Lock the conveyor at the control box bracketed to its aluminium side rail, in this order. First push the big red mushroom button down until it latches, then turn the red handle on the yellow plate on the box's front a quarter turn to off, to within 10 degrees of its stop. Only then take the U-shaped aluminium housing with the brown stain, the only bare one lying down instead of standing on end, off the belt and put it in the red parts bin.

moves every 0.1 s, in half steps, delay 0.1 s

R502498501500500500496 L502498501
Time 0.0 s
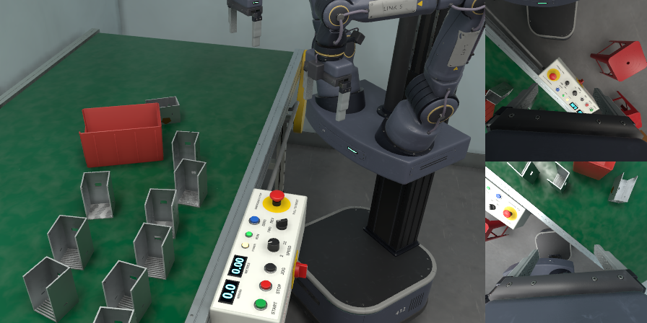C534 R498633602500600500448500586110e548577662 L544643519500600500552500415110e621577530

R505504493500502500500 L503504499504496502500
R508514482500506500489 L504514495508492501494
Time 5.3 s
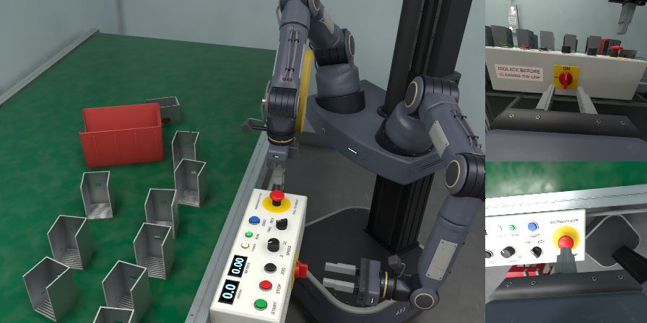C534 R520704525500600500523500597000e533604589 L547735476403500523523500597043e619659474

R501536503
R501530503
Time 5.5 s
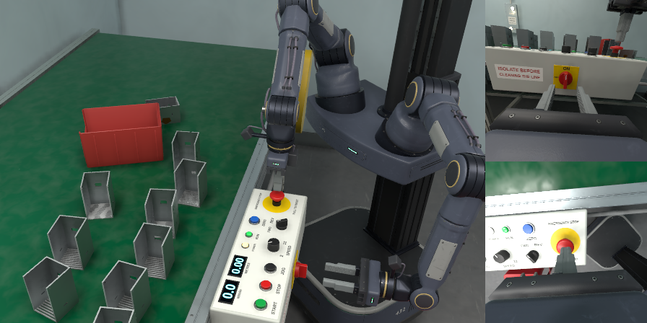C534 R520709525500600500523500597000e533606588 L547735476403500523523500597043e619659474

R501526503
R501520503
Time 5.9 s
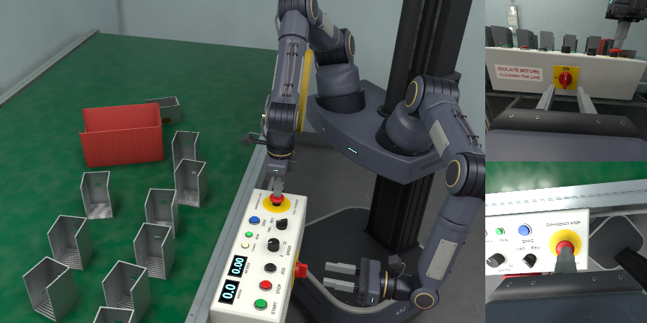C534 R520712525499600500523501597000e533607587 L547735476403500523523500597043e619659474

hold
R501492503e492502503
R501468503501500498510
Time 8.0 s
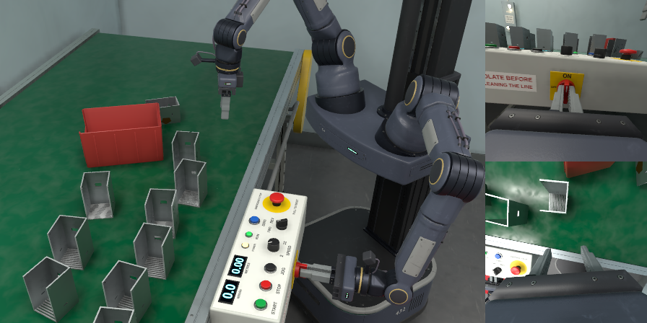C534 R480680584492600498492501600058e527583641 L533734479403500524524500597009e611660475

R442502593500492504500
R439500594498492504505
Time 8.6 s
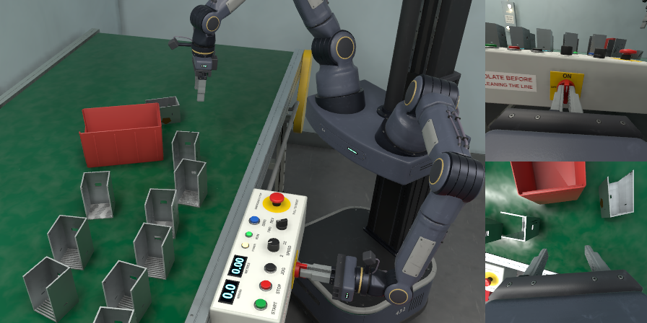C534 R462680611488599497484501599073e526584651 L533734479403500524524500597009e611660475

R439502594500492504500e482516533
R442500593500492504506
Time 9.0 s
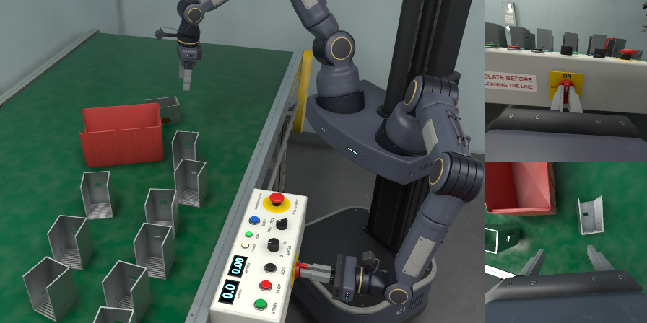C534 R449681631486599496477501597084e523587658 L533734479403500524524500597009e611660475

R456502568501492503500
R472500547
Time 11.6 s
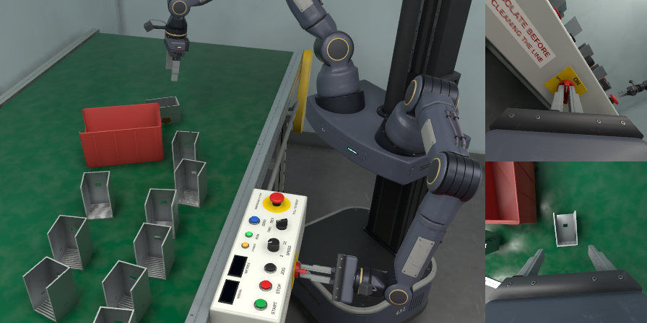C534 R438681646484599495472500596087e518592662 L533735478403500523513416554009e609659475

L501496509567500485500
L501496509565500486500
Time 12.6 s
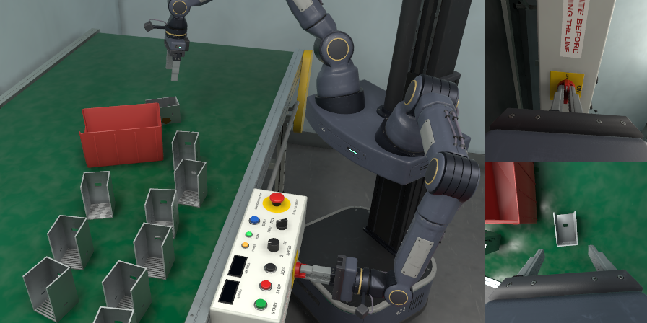C534 R438682646485599496472500596087e518592662 L533735478403500523500400500009e609659475

R474566495500500494500
R467582495501500492500 L503494508502500501532
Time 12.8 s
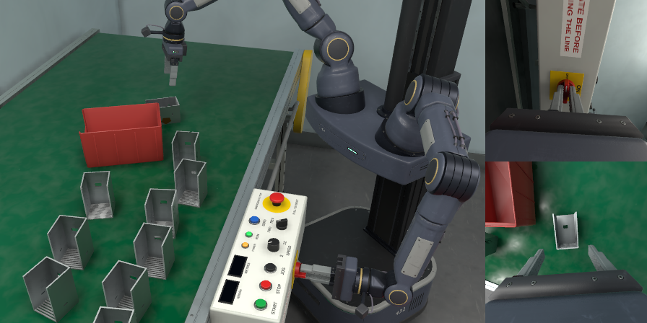C534 R435689646487599496472500596087e512596660 L533735479403500524500400499026e609659475

R472584495 L516498498e500498500
R483570495502500496500 L534500492500500500510
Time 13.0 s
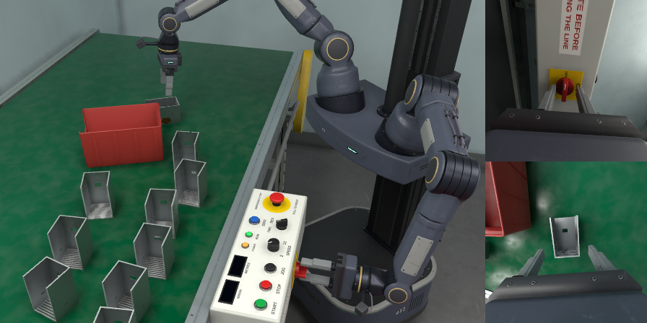C534 R432699645490599497472500596087e506603659 L534735479403500523500400499043e609659475

R490560498 L560498486
R493556497 L581498482500500500507
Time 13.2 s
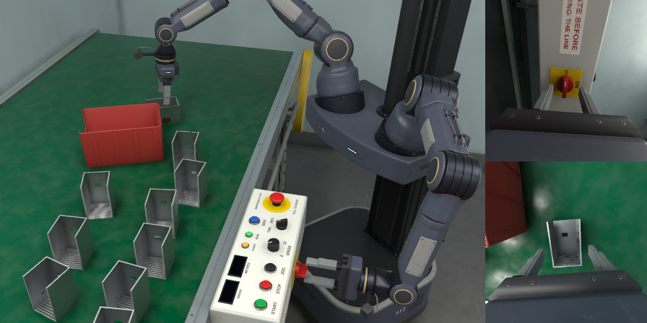C534 R431704645491600497472500596087e504605658 L537735478403500524500400499050e609659475

R496548498 L588498481
R498540499500500500460 L587500480502500501503
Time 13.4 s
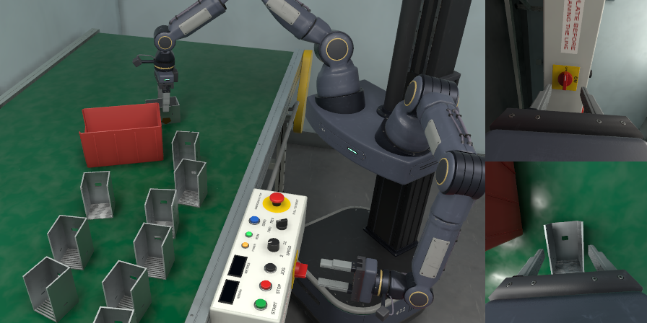C534 R430711644491600497472500596087e500610657 L549734475403500523500400499057e617658474

R499522502500500500460 L565498484
R500506500500500500460 L543498490500500500500
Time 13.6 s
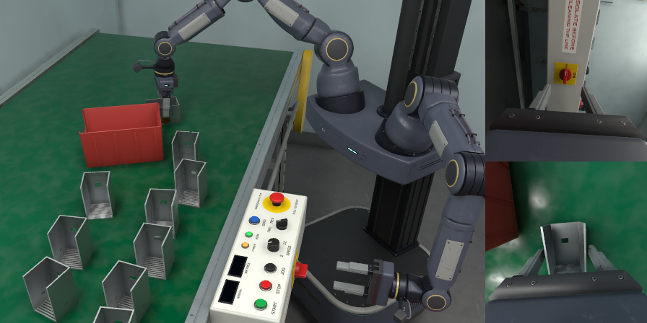C534 R430714644491600497472500596087e499612657 L557735473403500523500400498060e621658474

L523498497
R502498501499500502460
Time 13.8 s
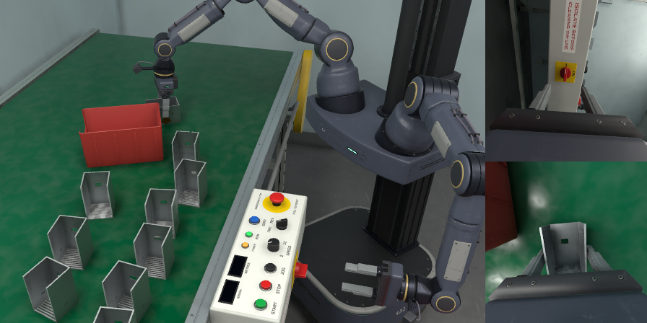C534 R429714644491600497472500596068e499612657 L560735473403500523500400498060e622658474

R501498503499500502490
R501498503500500500490
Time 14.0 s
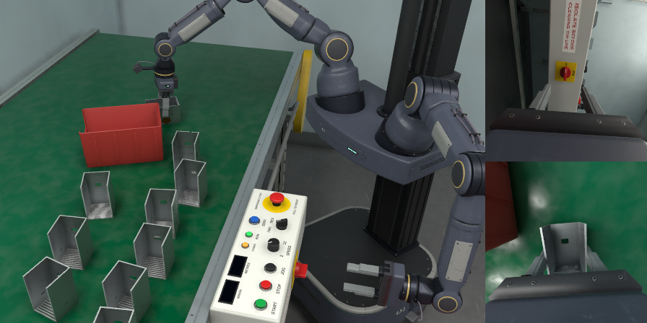C534 R430714644490600497472500596068e499612657 L560735473403500523500400498060e622658474

R502500501500500500490
hold
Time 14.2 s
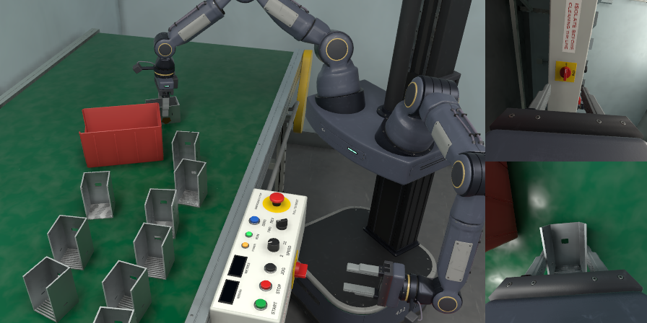C534 R430714644491600497472500596068e499612657 L560735473403500523500400498060e622658474

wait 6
L501500498
hold
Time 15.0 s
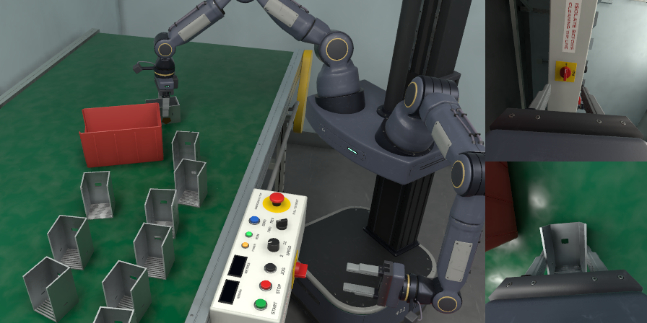C534 R430714644491600497472500596068e499612657 L560735473403500523500400498060e622658474

L502498501
hold
R499496502
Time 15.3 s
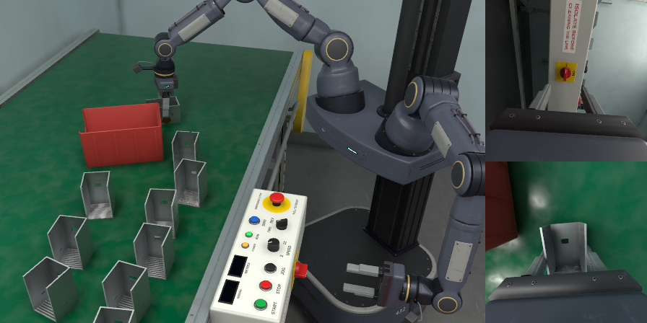C534 R430714644491600497472500596068e499612657 L560735473403500523500400498060e622658474

R499478502
R500452500
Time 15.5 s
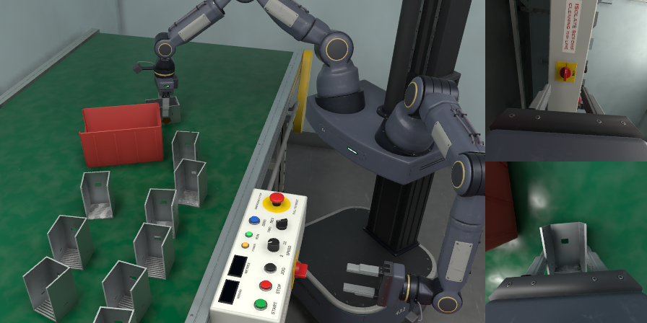C534 R429713644491600497472500596068e500611657 L560735473403500523500400498060e622658474

R502418501
R502396501500502500500
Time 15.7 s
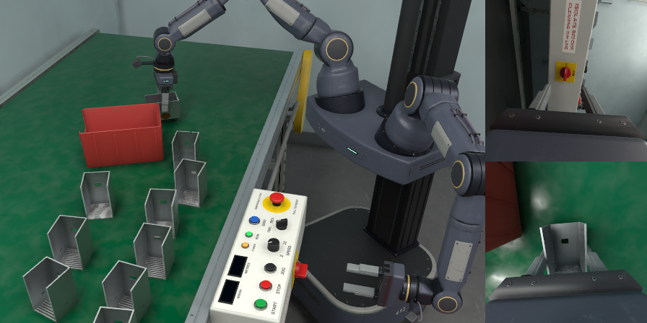C534 R430708644491600497472500596068e501610657 L560735473403500523500400498060e622658474

R501386498
R497388488500502500500
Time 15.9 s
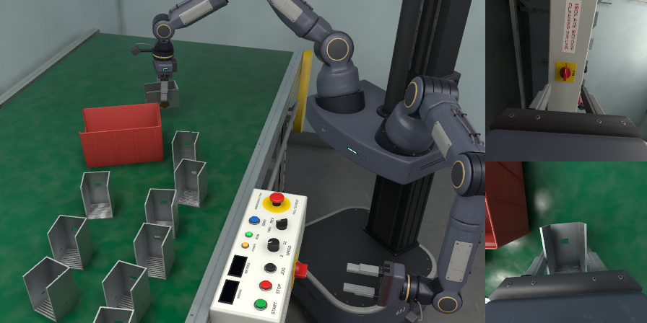C534 R429693644490599497473500596068e506603657 L560735473403500523500400498060e622658474

R486408461500504500500
R475430431499506502500
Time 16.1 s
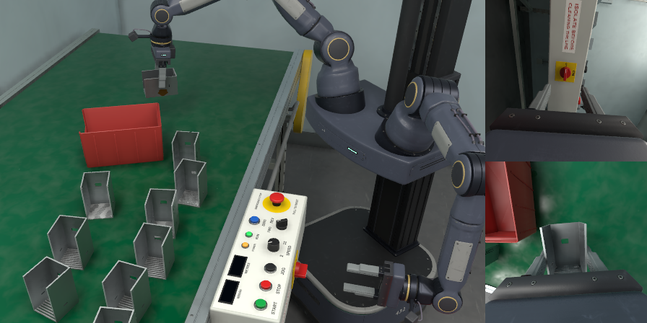C534 R428682640490599497474500597068e507600655 L560734473403500523500400498060e622658474

R468464411499506502500
R466486401498506504500
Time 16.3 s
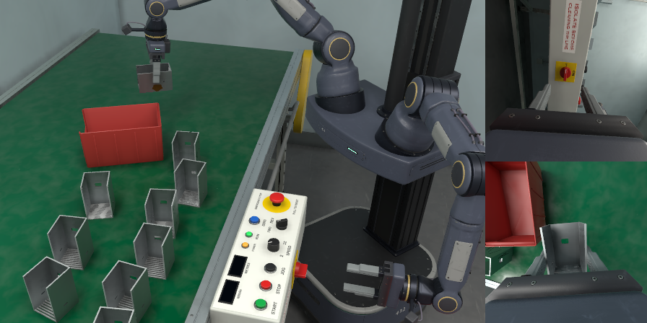C534 R424677631490599497476500597068e505602650 L560735472403500523500400498060e622658474

R462498395498506504500
R463500398498506504500
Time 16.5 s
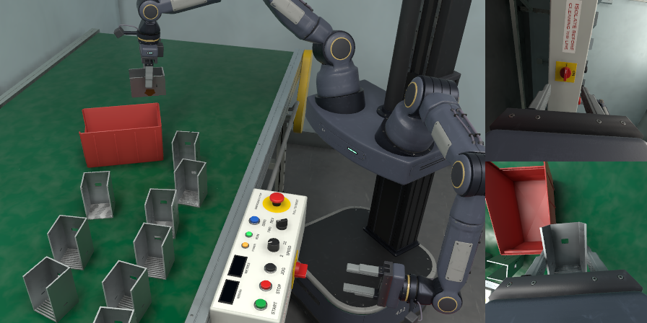C534 R420677619488599497479500598068e501607643 L560735472403500523500400498060e622658474

R463502398498506504500
R463502402500506504500
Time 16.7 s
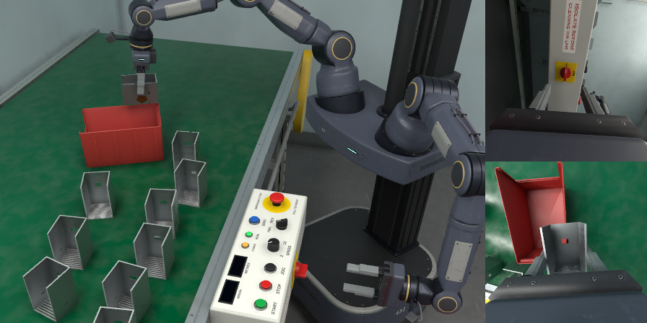C534 R416678607487599497481500598068e498614635 L560735473403500523500400498060e622658474

R471502425500504504500
R480500448499504502500
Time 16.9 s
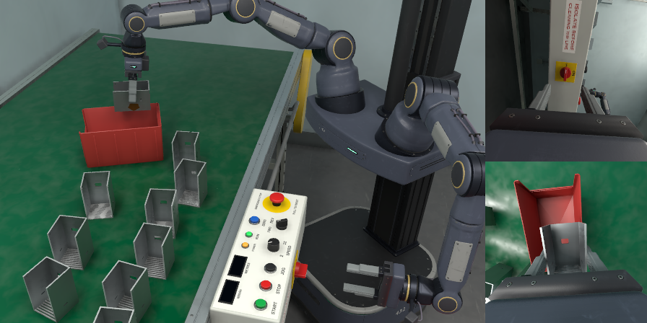C534 R413678598486599498482499598068e495623627 L560735472403500523500400498060e622658474

R492496477
R500498494
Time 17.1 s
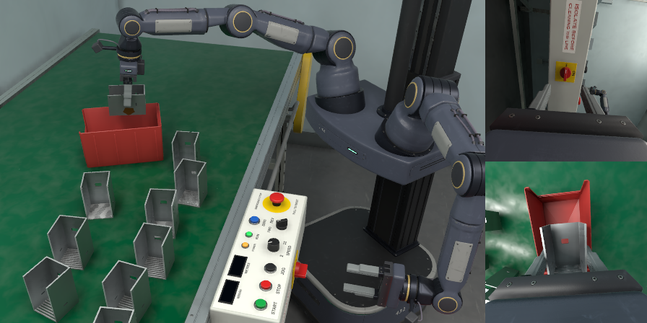C534 R411678595486599498484500599068e493630622 L560735472403500523500400498060e622658474

hold
hold
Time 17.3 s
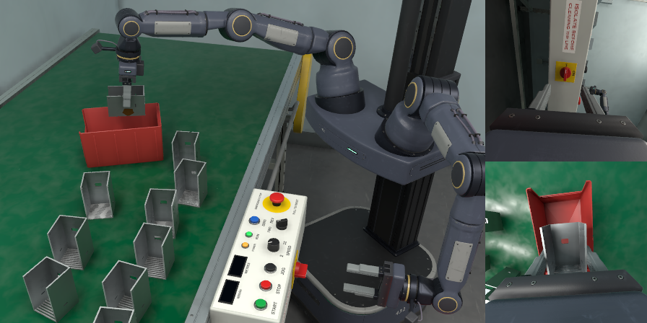C534 R411678595486599498484500599068e493630622 L560735472403500523500400498060e622658474

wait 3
R505498504
hold
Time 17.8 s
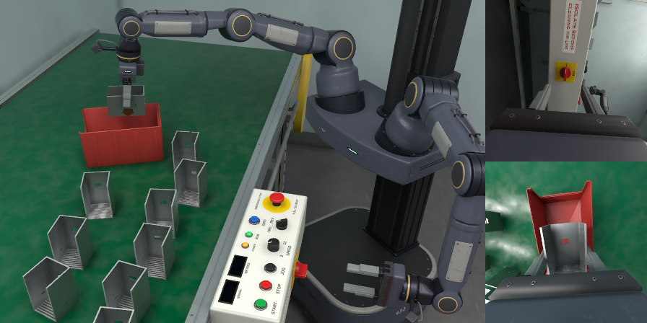C534 R411678595486599498484500599068e493629623 L560735472403500523500400498060e622658474

R503498503
hold
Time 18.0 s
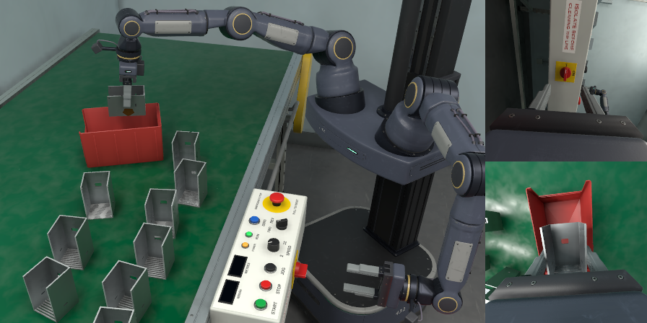C534 R411678595486599498484500599068e493629623 L560735472403500523500400498060e622658474

hold
R503514503
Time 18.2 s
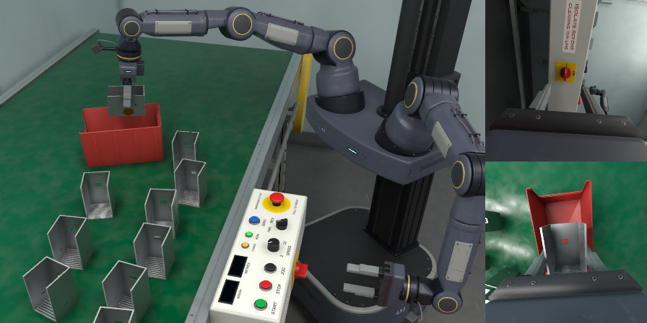C534 R411678595486599498484500599068e493629623 L560735472403500523500400498060e622658474

R503532503
R501552503501500498500
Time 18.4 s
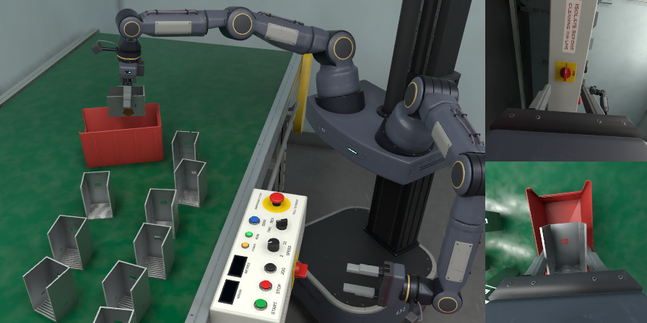C534 R411681595486599498484500599068e493628624 L560735472403500523500400498060e622658474

R502568501499500497500
R502580501500500496500
